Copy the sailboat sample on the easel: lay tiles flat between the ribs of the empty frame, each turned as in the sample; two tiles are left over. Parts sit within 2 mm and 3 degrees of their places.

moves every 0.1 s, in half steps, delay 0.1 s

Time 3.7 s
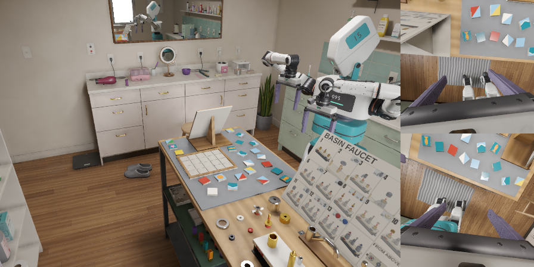C527 R630647633500600500442500581128e616593706 L647659556500600500442500581128e714591521

hold
B501500497
B502500489
B504500477
B507500466
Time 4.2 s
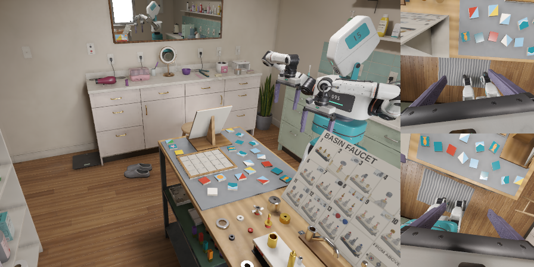C527 R629647636500600500445500583128e618593709 L644659558500600500445500583128e709591521

L498500502 B509500456
R498500502 B511499447
R500500502 B512499439
B513499433
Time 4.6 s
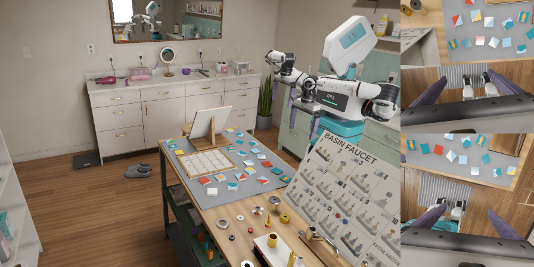C527 R626647649500600500459500591128e627593723 L628659569500600500459500591128e687591522

L500500502 B514499428
B515499425
R500500502 B515499424
B515499424
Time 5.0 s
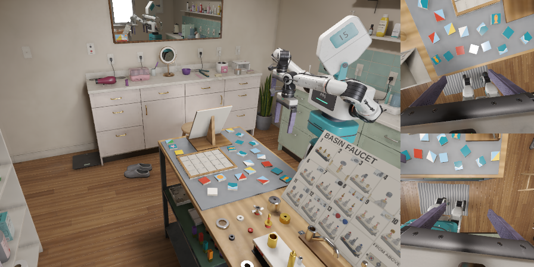C527 R626647668500600500481500598128e644593740 L610659590500600500481500598128e656591531

B515499426
B514499430
B513499436
B511500443
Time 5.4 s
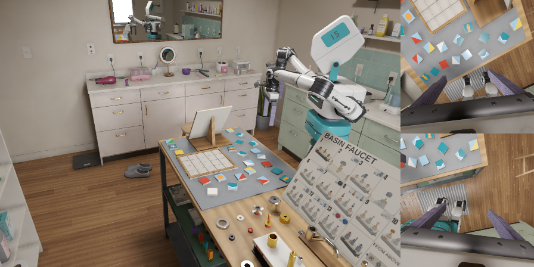C527 R630647685500600500503500600128e663593751 L597659612500600500503500600128e629591545

B509500452
R500500498 L500500498 B508500461
B506500471
B504500482
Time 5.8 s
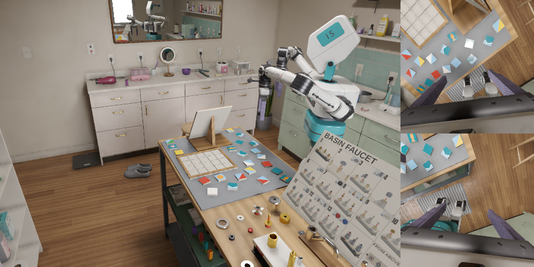C527 R633647694500600500515500599128e675593756 L592659626500600500515500599128e616591555

R500500498 L500500498 B502500491
B506500488
L500500498 B515499473
B524499456
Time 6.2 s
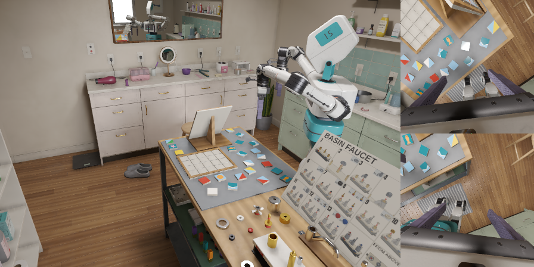C527 R634647698500600500521500598128e678593758 L589659632500600500520500598128e608591560

L495502506 B529499446
B529499445
B525499454
B516499470
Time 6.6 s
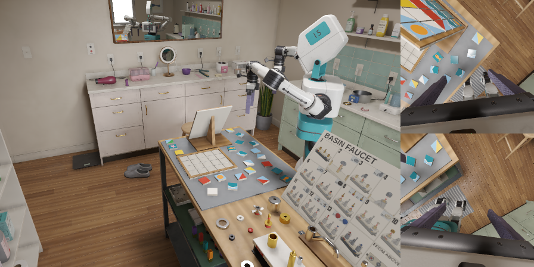C527 R633647711500600500536500593128e686593763 L578659654500600500536500593128e586591579

B506499488
L503498494
hold
hold
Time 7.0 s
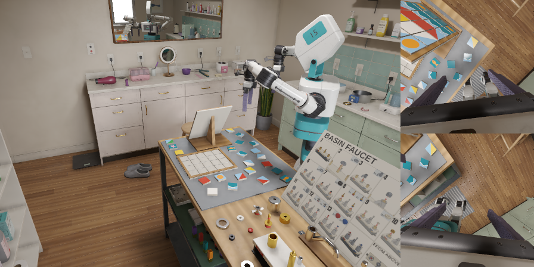C527 R634647713500600500538500593128e688593764 L577659656500600500538500593128e584591581

hold
L500500502
hold
hold
R498500500
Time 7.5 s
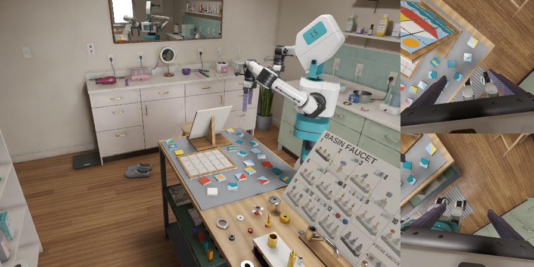C527 R634647713500600500538500593128e688593764 L577659656500600500538500593128e584591581

R488504499498506496500
R476508500495514491500
R458512498491522485500
R442514494490530481500
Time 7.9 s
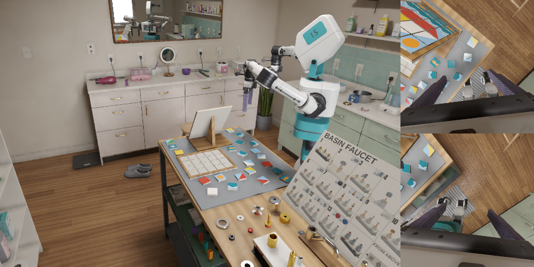C527 R628649713507600496547501588128e681592762 L577659656500600500538500593128e584591581

R431518491486538477500
R421520490480542474500e426506477
R412522492476546476500e426516477
R408522493474548477500e430528479
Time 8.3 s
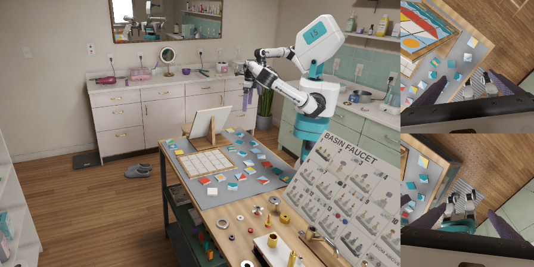C527 R611653711522595477572500569128e664594757 L577659656500600500538500593128e584591581

R406524493472546481500
R404522495471546483500
R408520495471546487500
R412520496471544491500
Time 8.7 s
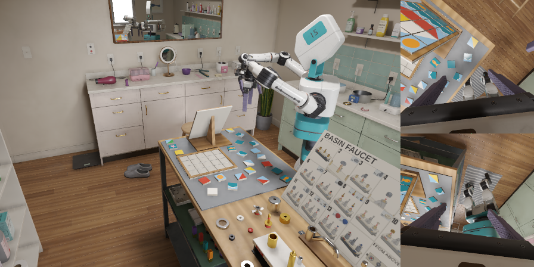C527 R590658709522583449592499540128e650604752 L577659656500600500538500593128e584591581

R422518497473538493500
R436514498478532496500
R456508500484522498500
R474504500490514499500
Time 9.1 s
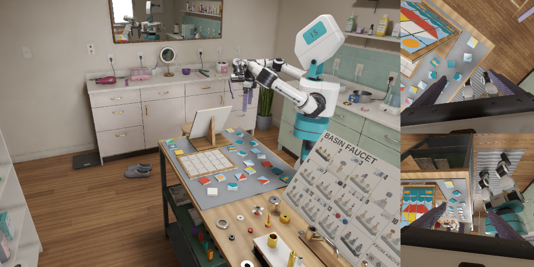C527 R576661709512572432599499517128e643613750 L577659656500600500538500593128e584591581

R486502499
R496500500500502502500
hold
hold
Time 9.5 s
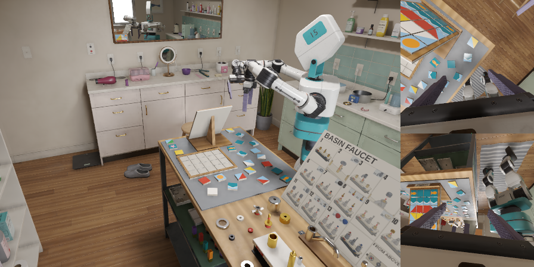C527 R574661709510571430599500514128e643614750 L577659656500600500538500593128e584591581

R507496507506504501500
R515490513516508502500e531462517
R526480523528510503500
R535472530538514504500
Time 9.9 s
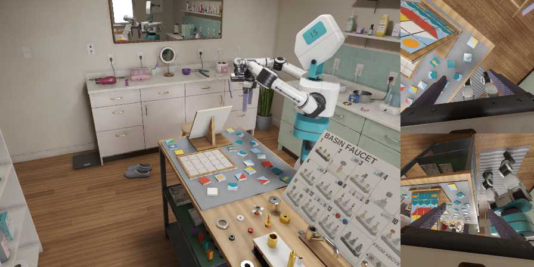C527 R579658713504581442600500507128e649607753 L577659656500600500538500593128e584591581

R544466540548520503500
R550464549554522499500 L500502502500502500460
R553460553557522495500 L493512507500506500460
R555460557559522494500e545424472 L485528515500514500460
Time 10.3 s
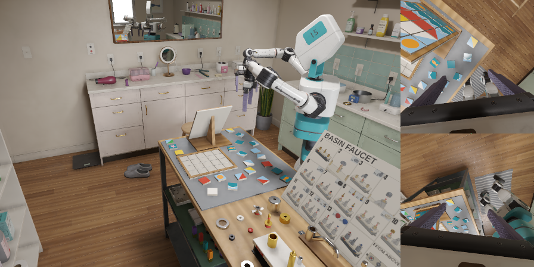C527 R588651722498597474600500492128e663590754 L577660657500600500540500592128e583592582

R556458562559522492500e536428461 L474548524500524500500
R559454560557522487500e524438456 L465564535500532500460
R557454558556522485500e513446453 L456580544500540500468
R553456555554522485500e505452450 L451592548502544502500
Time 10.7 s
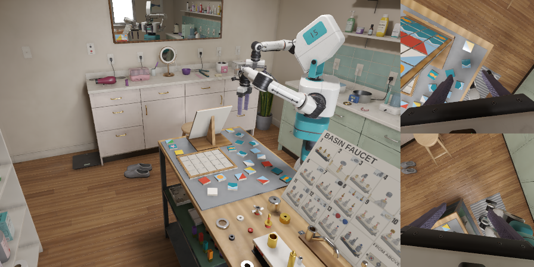C527 R601641735504598518597501475128e670576745 L569674664501600499560500580088e579601591

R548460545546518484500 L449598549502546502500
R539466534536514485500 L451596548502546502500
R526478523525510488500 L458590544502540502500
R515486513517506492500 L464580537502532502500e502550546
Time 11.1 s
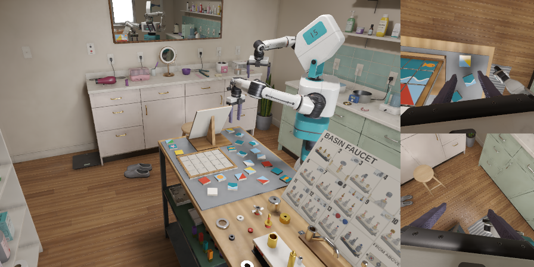C527 R609634743517589543593500464128e670570738 L559695674501600500583499555064e577616603

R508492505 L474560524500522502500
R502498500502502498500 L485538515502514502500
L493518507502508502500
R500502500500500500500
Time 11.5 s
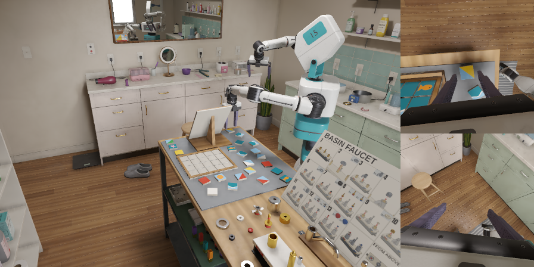C527 R610633744519586546592500462128e669570736 L555704678500600500590500544064e578622608

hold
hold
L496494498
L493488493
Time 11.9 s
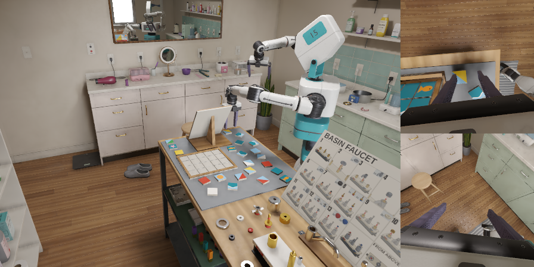C527 R610633744519587546593500462128e669570736 L555704678500600500590500544064e578621608

L489492489500502500500
L487502485
L489510487500502500500
L493512493
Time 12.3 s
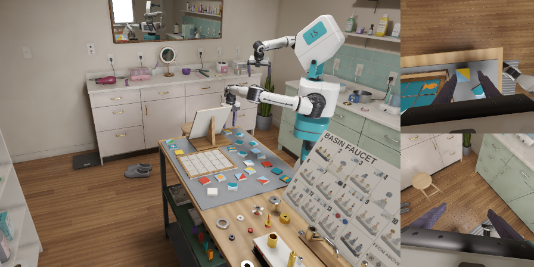C527 R610633744519587546593500462128e669570736 L552704675500600500590500543064e577621606

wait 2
L500500500
hold
L500500500500502500500
L500494500500512500500
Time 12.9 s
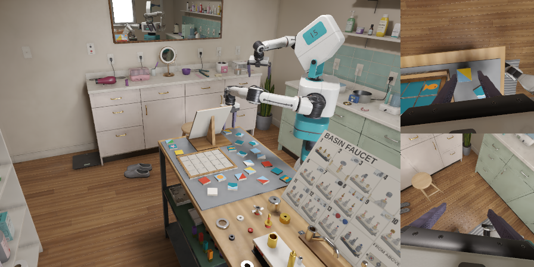C527 R610633744519587546593500462128e669570736 L552705675500600500591500542064e577622606

L500486498498526498500
L498484496494544497500
L499486494492560499500e505492513
L499492494492574499500e505492511
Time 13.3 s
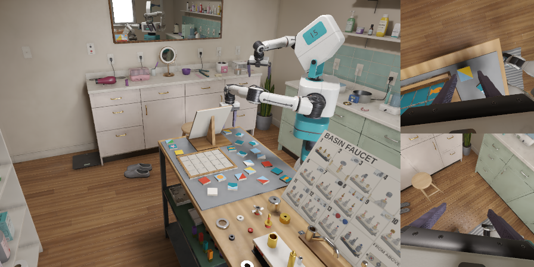C527 R610633744519587546593500462128e669570736 L551702674500600496599500511064e577621607

L497494494492584501500e503496508
R500500500 L497498492492590503500
L495498491491592505500
L493502493491590505500e499496494
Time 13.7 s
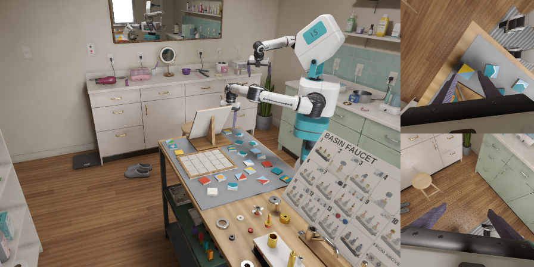C527 R610633744519587546593500462128e669570736 L551701672494599492584500446064e577621608

L494508495493586505500e499490490
L494512495495574506500
L494514495497560506500
L498514498498542504500
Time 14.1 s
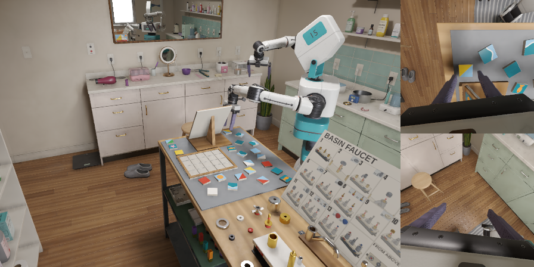C527 R610633744519587546593500462128e669570736 L549703671485599494541500409064e577620604

L500512498498526502500
L500506500500512500500
hold
hold
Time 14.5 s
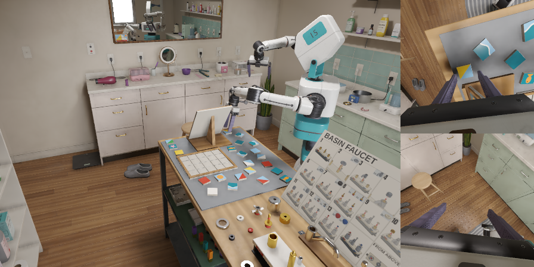C527 R610633744519587546593500462128e669570736 L549705671484599495530500405064e576621603

hold
L497514506500488502500
L495528508500480502500
L497530506500486500500
L500522502
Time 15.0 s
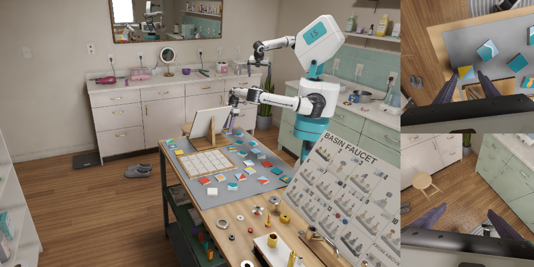C527 R610633744519587546593500462128e669570736 L549709672484598493539500408064e577624606

L500510500
hold
L500500500
L500500500500500500475
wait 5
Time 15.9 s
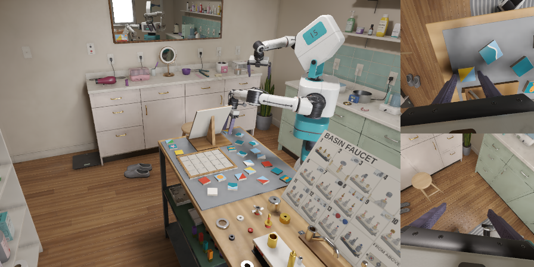C527 R610633744519587546593500462128e669570736 L549711672484598493539500408064e577625606

hold
hold
hold
hold
hold
L500500500500500500490
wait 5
L506482497500498500500
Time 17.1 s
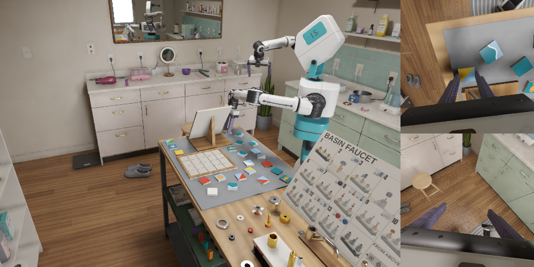C527 R610633744519587546593500462128e669570736 L549711672484598493539500408046e577625606

L517464490500496500500
L537460475500492500500e497462474
L556464461500486500500e496460461
L574474443498478500500e495468449
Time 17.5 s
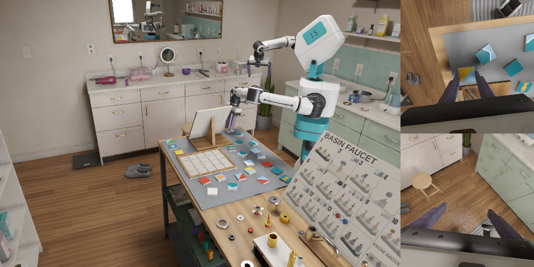C527 R610633744519587546593500462128e669570736 L555704669484598493544501410046e576617600

L587484426498470498500e496472439
L591492408498464498500e499474432
L586498396498458498500e501478426
L565500384498450498500e504484414
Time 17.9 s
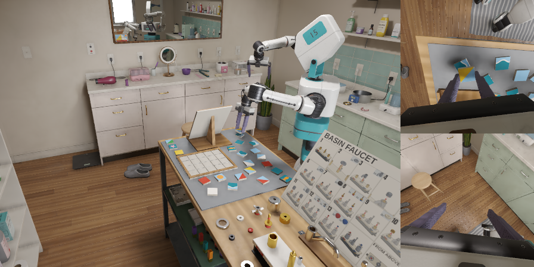C527 R610633744519587546593500462128e669570736 L573701651485598489564501423046e576612585

L538502373498442496500
L502502372498438496500
L470500375498438498500
L443500384498440500500e534512395
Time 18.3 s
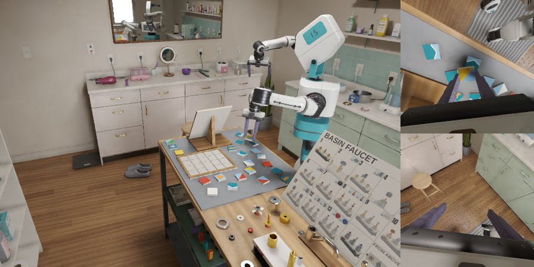C527 R610633744519587546593500462128e669570736 L579701624493599485590500457046e580612559

L424500390498444500500e536514413
L411500399498448500500e533514431
L404502406498450500500e527512448
L404506412498452502500e517516467
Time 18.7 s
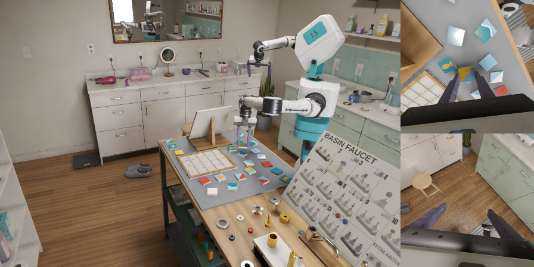C527 R610633744519587546593500462128e669570736 L562701601501599483600499498046e587615543

L405510419498454502500e510514481
L417514428498462502500e500510496
L433520441498470502500e496510504
L454520459498478502500
